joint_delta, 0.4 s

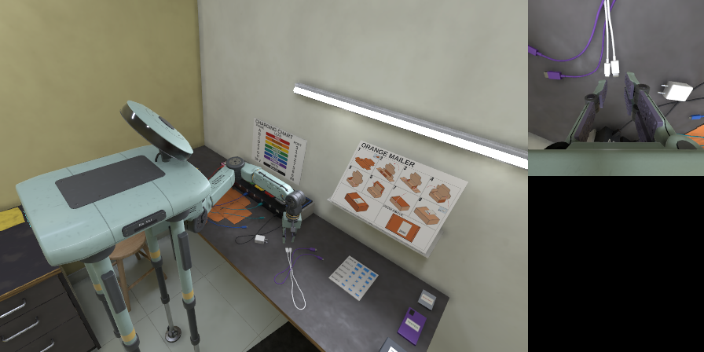R joints -23 99 88 112 -99 -89 -132, 607 -250 833, 0 0 -100, -68 73 0, 28. Torso joints 607. Base. Camera -204 -777 1808, 63 56 -55, 70 -71 8

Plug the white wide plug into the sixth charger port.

R474496536515517536311506 B500500500
